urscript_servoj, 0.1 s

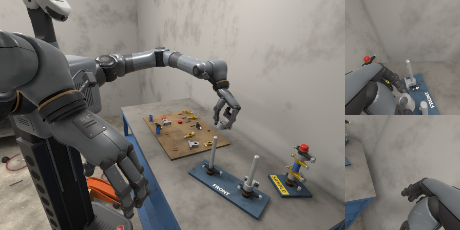R joints 58 88 -32 105 -98 79 -146, 549 -259 330, 0 0 -100, 100 0 0, 96, tips 17 -13 122, 29 106 123, 6 107 125, -18 107 121. L joints 71 79 -64 101 97 -52 35, 647 228 238, -13 -33 -93, -98 17 8, 13, tips 16 -25 123, 25 -65 125, 6 -45 63, -14 -42 56. Torso joints 687. Base. Camera 744 -440 586, -38 81 -44, 90 44 3
servoj([1.0120, 1.5320, -0.5551, 1.8398, -1.7098, 1.3824, -2.5545]) # right
rq_move(0) # right
set_thumb([0.017, -0.013, 0.122]) # right
set_index([0.029, 0.106, 0.123]) # right
set_middle([0.006, 0.107, 0.125]) # right
set_ring([-0.018, 0.107, 0.121]) # right
servoj([1.2466, 1.3801, -1.1249, 1.7570, 1.6885, -0.9143, 0.6140]) # left
rq_move(220) # left
set_thumb([0.016, -0.025, 0.123]) # left
set_index([0.025, -0.065, 0.125]) # left
set_middle([0.006, -0.045, 0.063]) # left
set_ring([-0.014, -0.042, 0.056]) # left
set_torso([0.687])
set_base([0.000, 0.000, 0.0000])

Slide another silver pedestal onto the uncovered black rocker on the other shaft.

servoj([1.0141, 1.5319, -0.5538, 1.8401, -1.7088, 1.3846, -2.5540]) # right
servoj([1.2496, 1.3777, -1.1319, 1.7660, 1.6536, -0.8988, 0.6586]) # left
rq_move(255) # left
set_thumb([0.020, -0.043, 0.118]) # left
set_index([0.023, -0.046, 0.118]) # left
set_ring([-0.013, -0.043, 0.056]) # left
set_base([0.000, 0.000, 0.0002])
